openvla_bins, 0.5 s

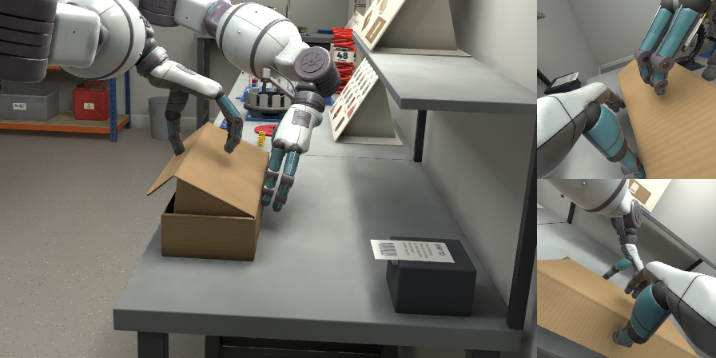R -121 -68 1371, 11 95 28, 99 -8 -10, 78, tips 21 7 153, 30 106 154, 6 106 154. L 6 15 1397, -32 90 29, 1 -30 95, 119, tips 21 14 152, 29 -130 154, 6 -130 154. Base. Camera 1221, 4 -96 -29

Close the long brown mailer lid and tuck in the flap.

143 142 131 131 120 152 144 128 132 128 128 128 128 128 128 128 128 128 128 128 128 128 255 128 128 128 128 128 128 128 128 128 128 128 128
